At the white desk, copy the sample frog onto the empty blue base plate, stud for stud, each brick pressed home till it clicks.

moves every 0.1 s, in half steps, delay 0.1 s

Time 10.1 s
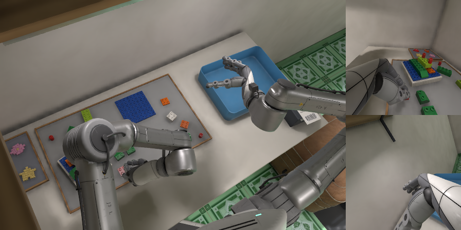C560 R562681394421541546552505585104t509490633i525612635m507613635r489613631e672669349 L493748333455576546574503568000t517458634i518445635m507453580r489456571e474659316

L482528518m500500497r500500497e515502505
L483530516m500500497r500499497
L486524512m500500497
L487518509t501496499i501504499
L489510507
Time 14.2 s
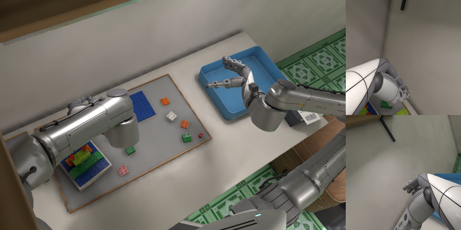C560 R562681394421540546552505585104t509490633i525612635m507613635r489613631e673670349 L458689366492563577599499512000t517457634i519445636m507453574r489455566e447620271

L443418525510526501500e458502431
L447426524510522503500e465508448
L456442520508516502500e475510465
L469456514504510499500
L483476508
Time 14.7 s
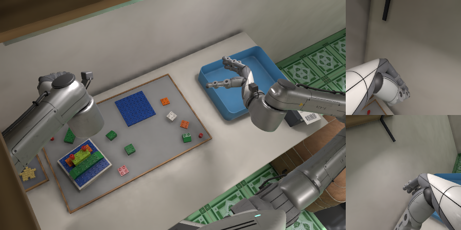C560 R562681394421541546552505585104t509490633i525612635m507613635r489613631e673670349 L446671373506558581600500492000t517457634i518444636m507453574r489455566e437620255

L496490501
L501498498502500501500
hold
hold
hold
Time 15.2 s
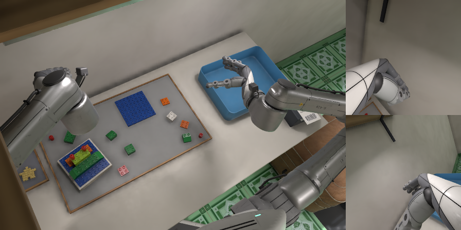C560 R562681394421540546552505585104t509490633i525612635m507613635r489613631e673670349 L445669374507557582600500491000t517457634i518444636m507453574r489455566e436620253

hold
Rm500499500
Ri498500500m499487501r500493501 Li501503499
Ri495500500m498454486r499465497
Ri493500499m499443464r500435471
Ri494500499m501453451r500443448
Rm502479463r503470446
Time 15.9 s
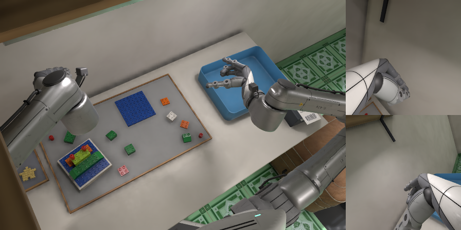C560 R562681394421541546552505585079t509490633i519612635m505559611r487559616e673670349 L445669374507557582600500491000t517457634i519444636m507453574r489455566e436620253

Rm501494483r501494473 Lt501497499
Rm501498493r501498492
Rm500500495r500500496
hold
hold
